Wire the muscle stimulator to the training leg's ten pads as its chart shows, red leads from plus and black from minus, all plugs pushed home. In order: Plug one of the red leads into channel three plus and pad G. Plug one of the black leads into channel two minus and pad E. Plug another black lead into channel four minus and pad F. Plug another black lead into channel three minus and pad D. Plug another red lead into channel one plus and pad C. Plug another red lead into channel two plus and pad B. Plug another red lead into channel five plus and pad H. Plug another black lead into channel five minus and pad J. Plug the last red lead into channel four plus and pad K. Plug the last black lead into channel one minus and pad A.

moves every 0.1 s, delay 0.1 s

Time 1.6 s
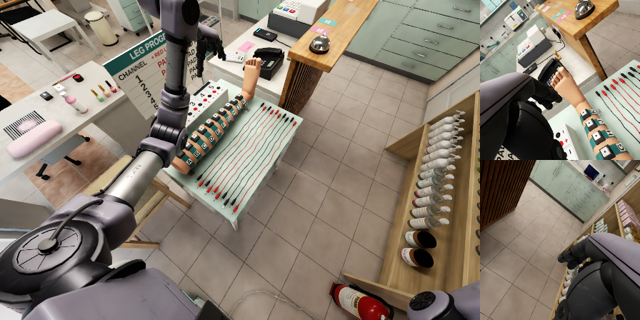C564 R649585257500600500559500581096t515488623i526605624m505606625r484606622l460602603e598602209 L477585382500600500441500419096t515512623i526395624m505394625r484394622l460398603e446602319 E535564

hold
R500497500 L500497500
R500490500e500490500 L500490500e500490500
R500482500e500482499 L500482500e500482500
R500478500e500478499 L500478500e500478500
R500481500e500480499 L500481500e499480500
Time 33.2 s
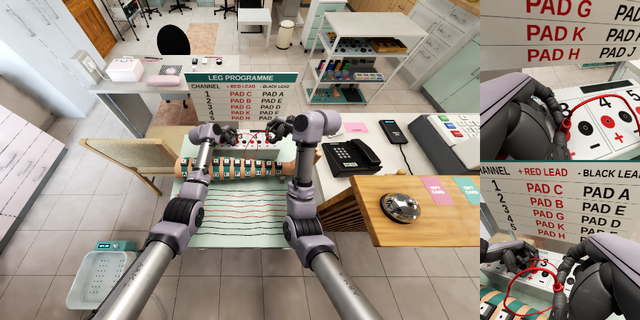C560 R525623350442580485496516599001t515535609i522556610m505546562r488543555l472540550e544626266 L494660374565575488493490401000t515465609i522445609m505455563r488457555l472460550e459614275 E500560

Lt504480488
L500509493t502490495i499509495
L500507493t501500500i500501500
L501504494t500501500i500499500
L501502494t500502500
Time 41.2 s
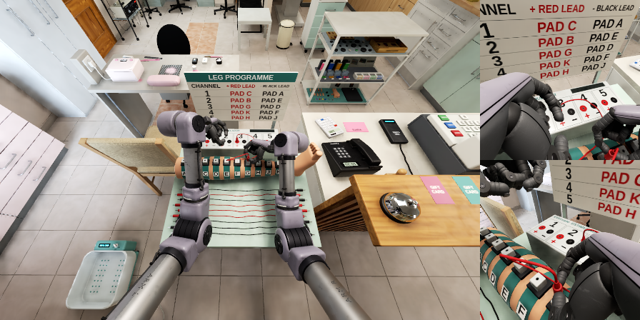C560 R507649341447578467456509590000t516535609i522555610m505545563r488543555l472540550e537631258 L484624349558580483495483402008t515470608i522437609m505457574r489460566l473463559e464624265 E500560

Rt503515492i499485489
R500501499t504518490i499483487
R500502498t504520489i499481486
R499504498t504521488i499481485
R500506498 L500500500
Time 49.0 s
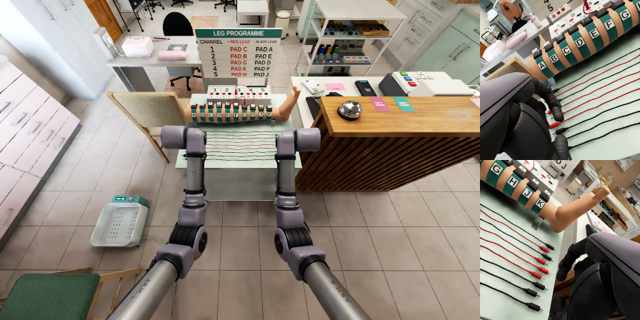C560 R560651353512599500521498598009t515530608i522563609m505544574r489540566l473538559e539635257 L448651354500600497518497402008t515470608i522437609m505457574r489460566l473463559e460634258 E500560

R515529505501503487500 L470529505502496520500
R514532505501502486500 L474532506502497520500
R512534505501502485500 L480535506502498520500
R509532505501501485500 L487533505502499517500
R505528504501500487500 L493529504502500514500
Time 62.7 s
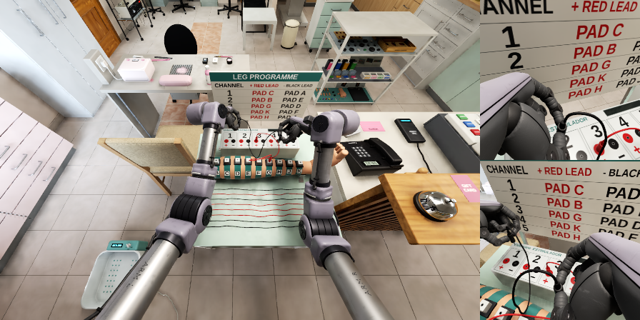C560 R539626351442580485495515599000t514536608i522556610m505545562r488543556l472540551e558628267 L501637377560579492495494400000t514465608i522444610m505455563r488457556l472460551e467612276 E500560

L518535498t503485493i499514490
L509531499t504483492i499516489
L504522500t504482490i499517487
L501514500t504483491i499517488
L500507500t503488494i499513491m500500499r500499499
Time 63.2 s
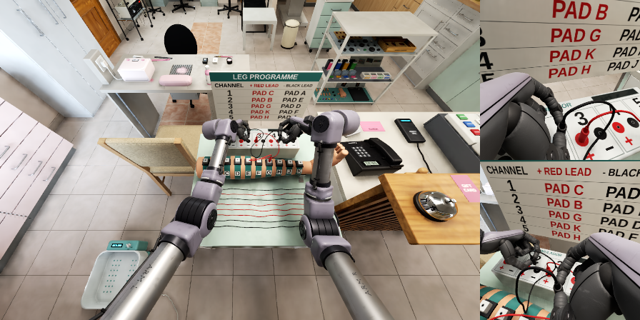C560 R539626350442580485495516599000t514536608i522556610m505546562r488544555l472541550e558629267 L511654376564577492494494400000t514465608i522444610m505455563r488457556l472460551e470613274 E500560

Lt503491496i499510494
hold
hold
hold
hold
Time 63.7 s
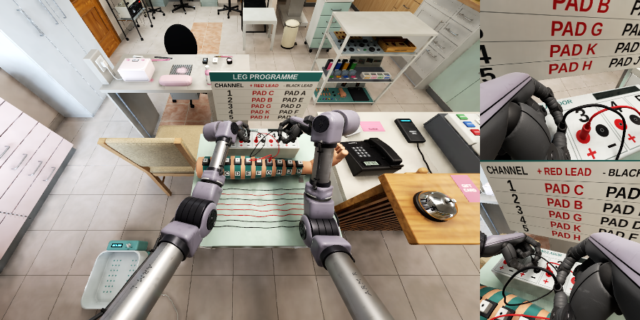C560 R539626351442580485495516599000t514536608i522556610m505546562r488544555l472541550e558629267 L511656376564577492494494400000t515465609i522444610m505455562r488456555l472460551e470614274 E500560

R500500499 L500499500
hold
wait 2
L500501500499500501500
L500502500498500502500
L501503500497500502500
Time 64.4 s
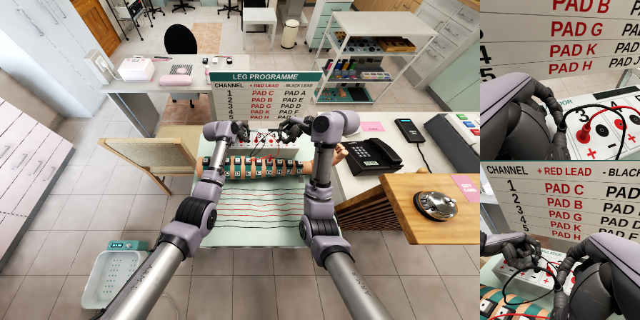C560 R539626350442580485495516599000t514536608i522556610m505546562r488544555l472541550e558629266 L510656376563577492494494400000t515465609i522444610m505455562r488456555l472460551e470613274 E500560

L501504500
L500505500499500501500
L499505500
L500505501
L500504500
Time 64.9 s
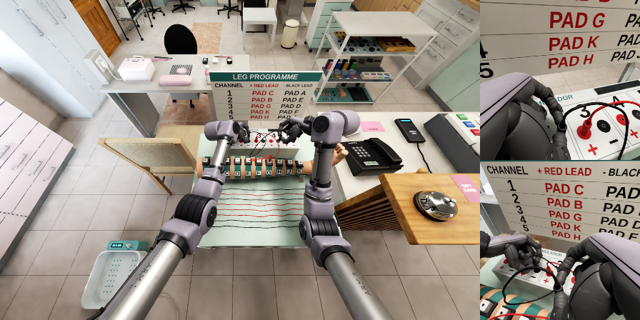C560 R539626350442580485495516599000t514536608i522556610m505546562r488544555l472541550e558629266 L511658375561578489494491401000t515465609i522444610m505455562r488456555l472460551e470611276 E500560

hold
R500500500 L500502499t502490496i499511493m500500501r500500501
L500502500t503488494i499513491
Lt503485493i499514490
Rt504509496i499490493l500499501 Lt504483492i499516489
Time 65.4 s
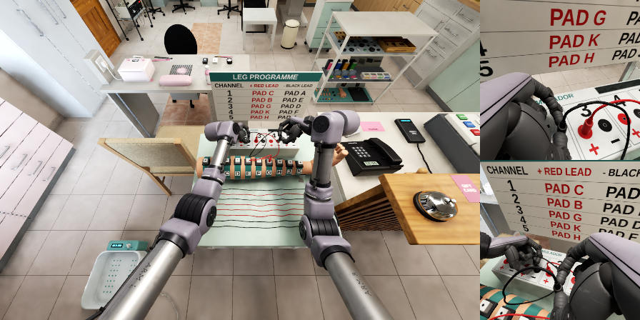C560 R539626350442580485495515599000t514536608i522556610m505546562r488544555l472541550e558629267 L511659376561578489495491401000t515465609i522444610m505455562r488456556l472460551e470611276 E500560

Lt504481490i499518486
L500503499t504480489i498519485
L500504498
L500506498
L500508498
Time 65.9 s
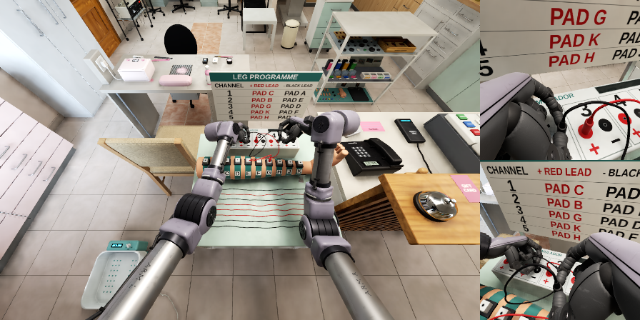C560 R539626350442580485495515599001t516535608i522556610m505546562r488544555l472540551e558629267 L510659376561578489495491401000t515465608i522444610m505455563r488456556l472460551e470611276 E500560

L500509498
L500508497
L500510497
L500511496
L500512496
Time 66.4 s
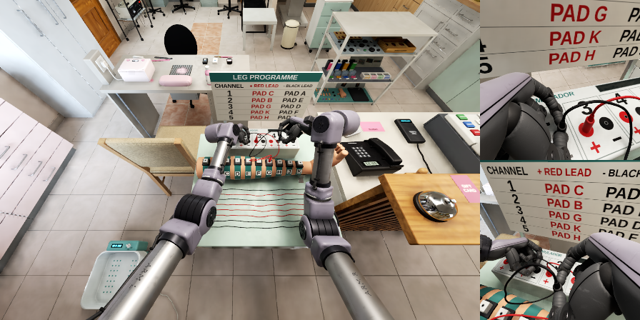C560 R539626350442580485495515599001t516535608i522556610m505546562r488544555l472540551e558629266 L511661376562578490495491401001t515465608i522444609m505455563r488456556l472460551e470611276 E500560

L500513496
hold
hold
L500508496t503484493i499515490
R498501500 L500506496t501495498i500506497
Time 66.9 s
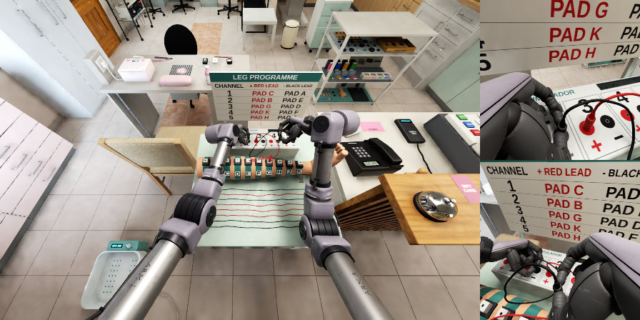C560 R539626350442580485495515599001t516535608i522556610m505546562r488544555l472540551e558629266 L511662376562578490495491401001t515465608i522444609m505455563r488456556l472460551e469611276 E500560

R492502502501497501500 L500505496t500501500i500500501
R483504505501493501500 L500503496i500499500
R475506508502489502500 L500501496t500502500
R468508511503486503500 L500498498t500502500i500500499
R463509512503485503500t502511495i499489493m500499501 L500494498t500504500i500499499
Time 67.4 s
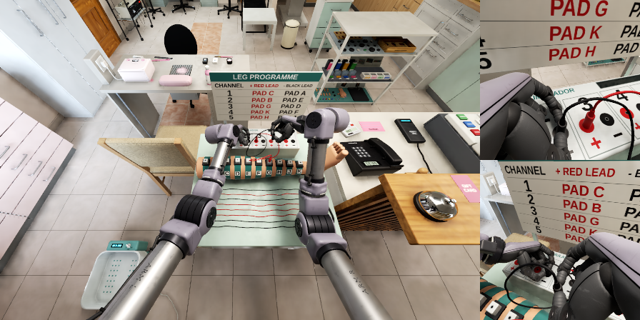C560 R533627353442579481486514598001t516535608i522556610m505546562r488544555l472540551e554627268 L510662375561578489495491401003t515466608i522441610m505455563r488456556l472460551e470612275 E500560

R461510510503484503500t502513494i499487492 L500488499i500498498
R461513500503485503500t503515492i499486490 L500480499t500502500
R463516488503486503500t504517491i499484488 L498472497
R473518474502492502500t504515492i499485489 L490468489499501500500i500498500m500501504r500502503l500501503
R486518466t503511495i499489493m500501499l500501499 L481467481498501501500i500498501m500502507r500503506l501502505
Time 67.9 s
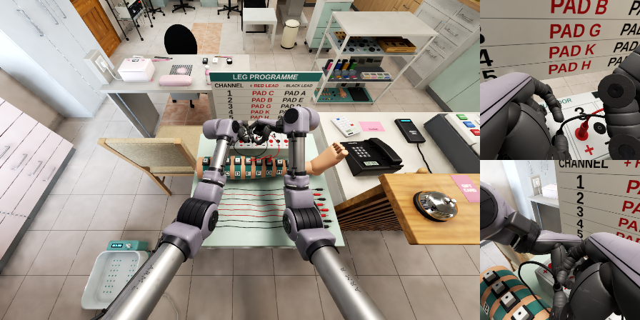C560 R511634352445577468457507590000t515536608i522556610m505545563r488544555l472540551e545623271 L510652373561578489495491401008t515470608i522439608m505455563r488456556l472460551e471614274 E500560

R493522471t502510495 L474467475498500501500m500502508r500503507l501502506
R497522483t503512494i499487492 L471470472497500501500m500500506r500501506l500501505
R500518492i499488492 L469470471497501502500m500499504r500500504l500500504
R500513496t502509496i499490494 L469471470497502502500m500499503
R500506499t501510495l500500501 L474475474497501501500m500500502r500500502
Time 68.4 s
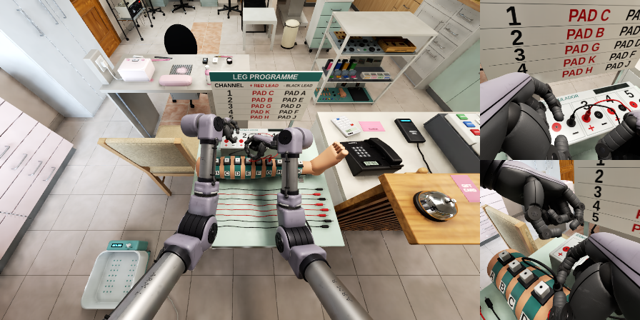C560 R509644341445577468457506590000t515535608i522556610m505546562r488544555l472541550e540633260 L495635359559580487495487401008t515470608i522437609m505456573r489460565l473462559e470623267 E500560

L477478478497501501500
L483484484
L487488488
L493494493
L497498498
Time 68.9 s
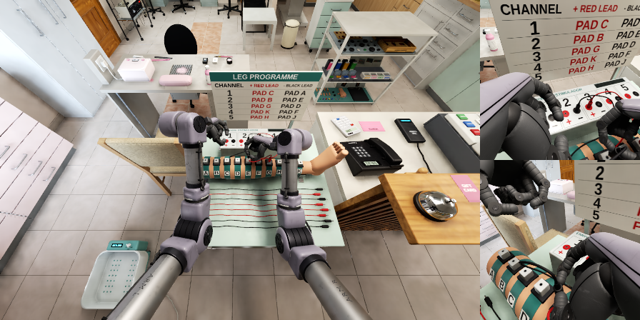C560 R509645341445577468457506590000t514536608i522556610m505546562r488544555l472541551e540633259 L486626350558580484494484401008t515470608i522437609m505456574r489460566l473462559e466627265 E500560

L500500500499500500500
hold
R500501500
R500502501497499499500
R499503501495499497500
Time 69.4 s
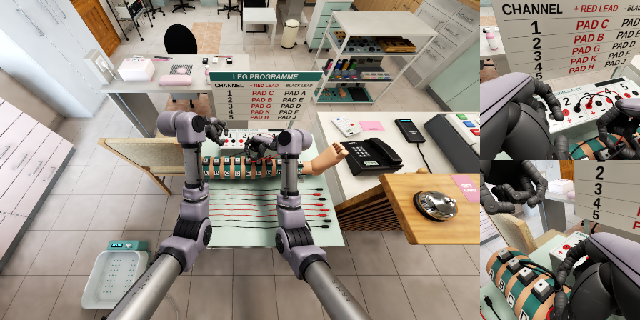C560 R509645341445577468456507590000t514536608i522556610m505546562r488544555l472541551e540633259 L485626350558580483494484402008t515470608i522437609m505456574r489460566l473462559e465627265 E500560

R499503502495499497500 L500500501
R499504501496499498500
R500505501
R500505500
R500505500
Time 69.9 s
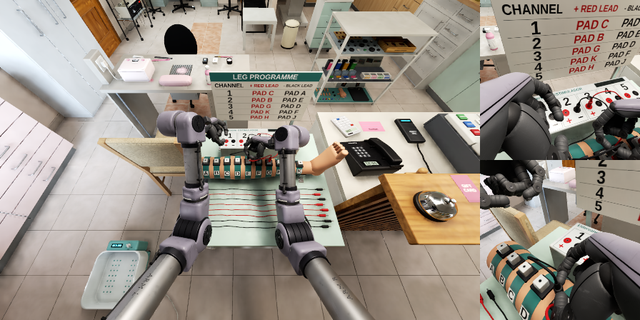C560 R508648342448576462455514588000t514536608i522556610m505546562r488544555l472541551e539631262 L485626350558580483494484402008t515470608i522437609m505456574r489460566l473462559e465627265 E500560

R500504500
hold
Rt503512495i499488493m500499501
Rt503514493i499486491
Rt504516492i499484490
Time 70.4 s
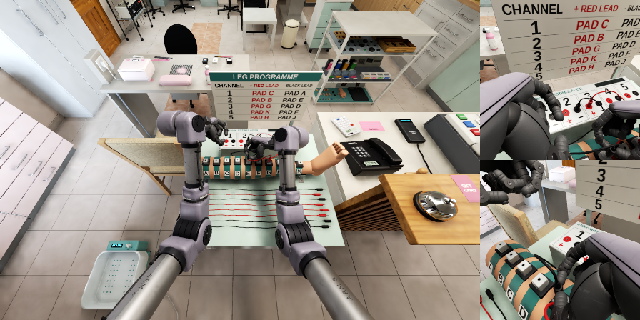C560 R508648342448577462455514588000t514536608i522556610m505545562r488544555l472541551e539631262 L485626350558580483494484402008t515470608i522437609m505456574r489460566l473462559e465627265 E500560

R500502499t504519490i499482488l500499500
R500503498t504520488i498480486
R500505498t504521488
R500506498
R500507498
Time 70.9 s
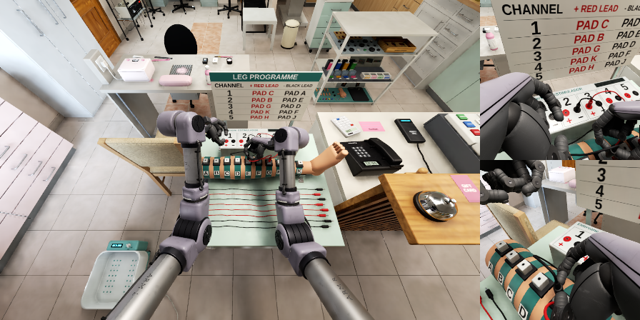C560 R508649342448577462455514588000t513536608i522556610m505545563r488544555l472540551e539631262 L485626350558580483494484402008t515470608i522437609m505456574r489460566l473462559e465627265 E500560

R500507498
R500508497
R500509497
R500510497
R500511497
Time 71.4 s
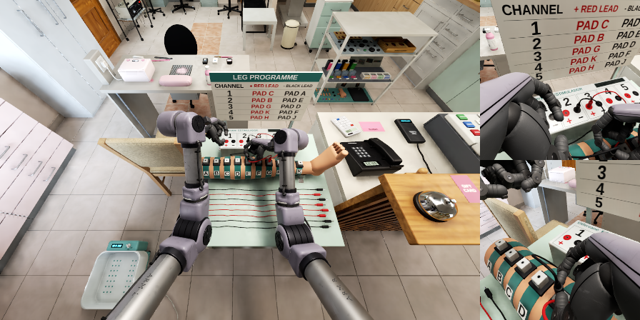C560 R508650341448577462455513589000t513536608i522556610m505545563r488544555l472540551e539632261 L485626350558580483494484402008t515470608i522437609m505456574r489460566l473462559e465627265 E500560

R500511497
hold
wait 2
R501505497t506520489
R500504497t505513494i499487491m500500503r500498503l500499502
R500503497t503502499i500498497m500500506r500497506l501498505
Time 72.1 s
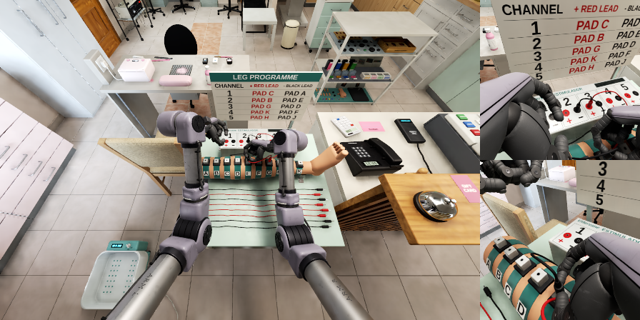C560 R508652341448577462455513589000t513536608i522556610m505545563r488544555l472540551e540633260 L485626350558580483494484402008t515470608i522437609m505456574r489460566l473462559e465627265 E500560

R500501497t503494501i501506499m500499510r500497510l500499506
R500500498t503493501i501507499l500500505
R500498499t502492501i501506500m500500505l500499504
R500493500t500497500m500500502
R500487500i500500501
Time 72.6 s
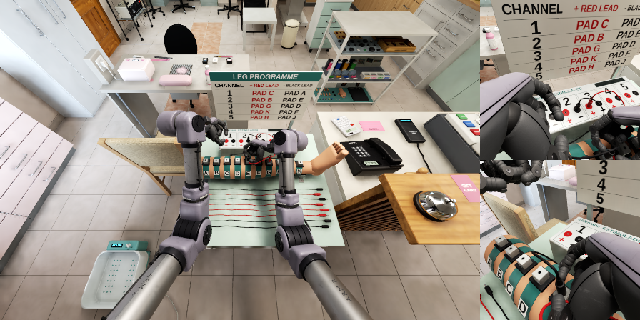C560 R508652341448577462455514588007t516531608i522562609m505544573r489540565l473539557e539633260 L485626350558580483494484402008t515470608i522437609m505456574r489460566l473462559e465627265 E500560

R501479500500501500500
R504473501501502499500i500499500
R513472504502505495500
R522474506503509490500
R527478507504512488500
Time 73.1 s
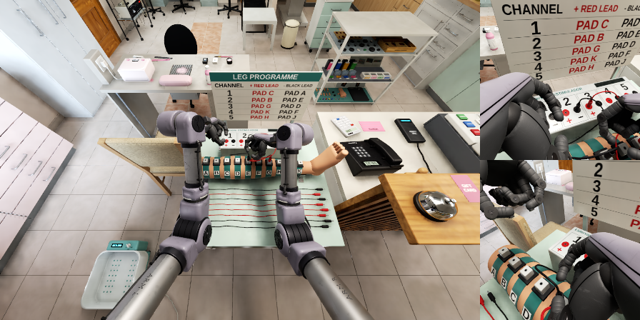C560 R511641341449579465459514590009t516529608i522563610m505544574r489540566l473537559e539631262 L485626350558580483494484402008t515470608i522437609m505456574r489460566l473462559e465627265 E500560

R527483507505512488500
R529485508505512487500
R529486508505512487500
R528487508504512487500
R527488507504512488500
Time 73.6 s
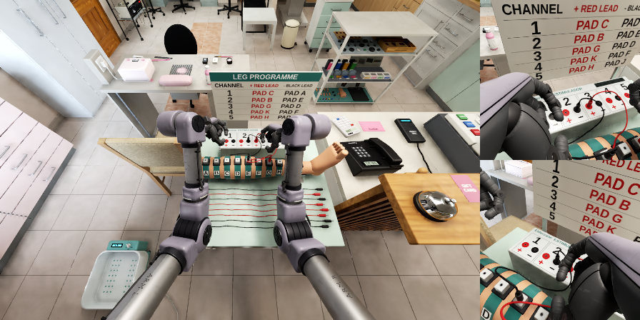C560 R526632346462591482483512598009t516529608i522563609m505544574r489540566l473537559e538629264 L485626350558580483494484402008t515470608i522437609m505456574r489460566l473462559e465627265 E500560

R525488507504511489500
R521491506504509490500
R516493505503507492500
R511495503502505494500
R506498502
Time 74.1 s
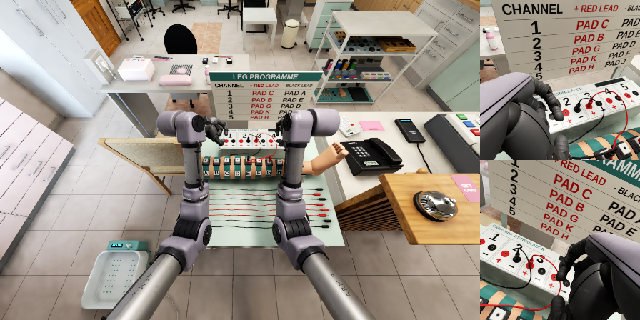C560 R539626350477597494503507600009t516529608i522563609m505544574r489540566l473537559e537627266 L485626350558580483494484402008t515470608i522437609m505456574r489460566l473462559e465627265 E500560

hold
R500500500
hold
B499500500
B494498500
B485496500
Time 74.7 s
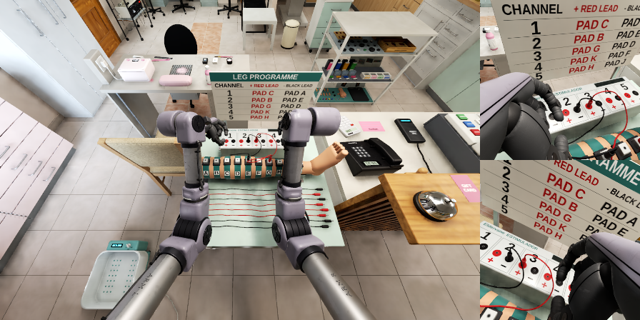C560 R540626350480598495505506600009t516529608i522563609m505544574r489540566l473537559e537626266 L485626350558580483494484402008t515470608i522437609m505456574r489460566l473462559e465627265 E500560

B474493500
B464490500
B455488500
B448486500
B441484501
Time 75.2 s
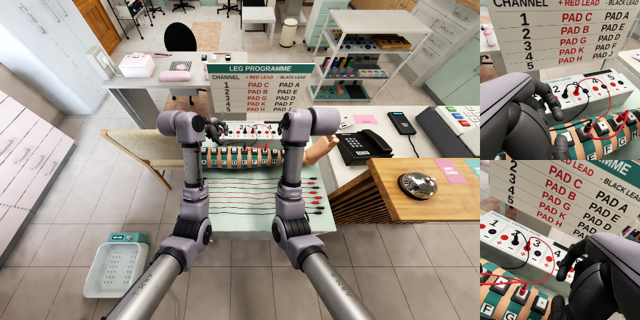C561 R541630340480598495505506600009t516529608i522563609m505544574r489540566l473537559e537631258 L486631339558580483494484402008t515470608i522437609m505456574r489460566l473462559e465631257 E500560

B437482501
B433481500
B433482500
B434482500
B437483500
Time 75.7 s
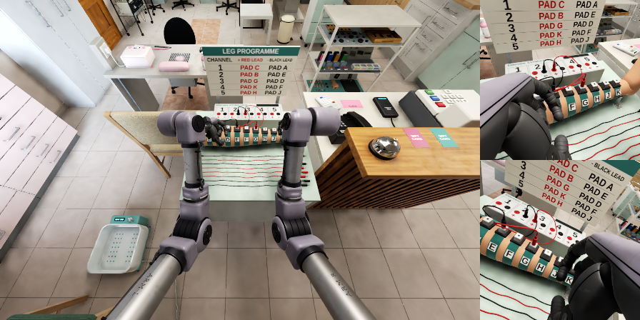C560 R543625344480598495505506600009t516529608i522563609m505544574r489540566l473537559e539625264 L488625344558580483494484402008t515470608i522437609m505456574r489460566l473462559e467626263 E500560

B442484500
B449486501
B457488501
B465491500
B475494500
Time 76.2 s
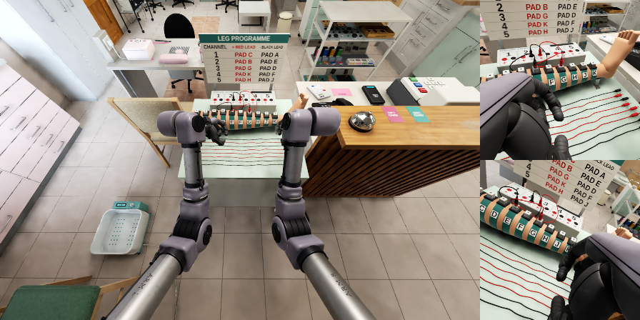C560 R539628345480598495505506600009t516529608i522563609m505544574r489540566l473537559e535628263 L485628345558580483495484402008t515470608i522437609m505456574r489460566l473462559e464628262 E500560

B486496500
hold
hold
hold
hold
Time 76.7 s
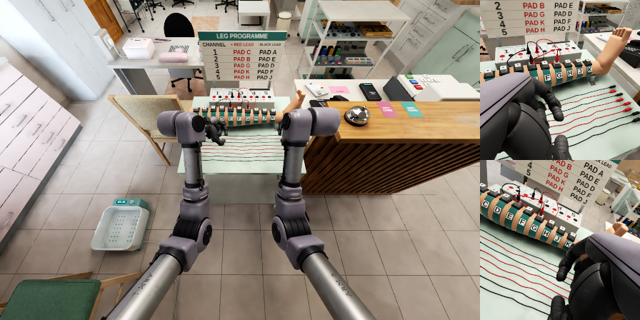C560 R538626351480598496506506600009t516529608i522563609m505544574r489540566l473537559e534626267 L483626351558580483494484402008t515470608i522437609m505456574r489460566l473462559e463627266 E500560

hold
R504505501500501498500 L492504501501499504500
R508510502500502496500 L483510502501498508500
R512516502501503494500 L476515502501497512500
R515519503501503492500 L471518503502496515500
R517522503501504491500 L467520504503495517500
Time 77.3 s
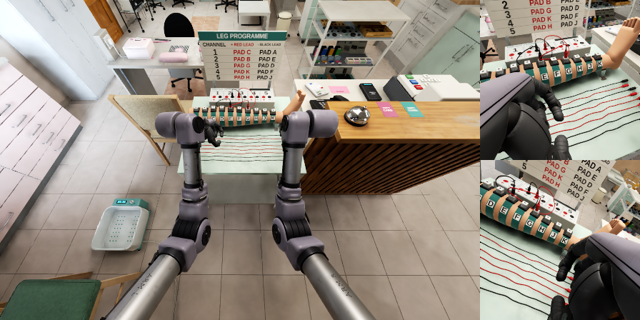C560 R541628352483598496508505600009t516529608i522563609m505544574r489540566l473537559e535627266 L479629352552584485497484401008t515470608i522437609m505456574r489460566l473462559e462627266 E500560

R518523504501504490500 L464522504503495519500
R518524503501504490500 L463523504503495519500
R518523503502504490500 L465523504503495519500
R518524504502504490500 L465522504503495520500
R518525504501504490500 L466524504502495520500
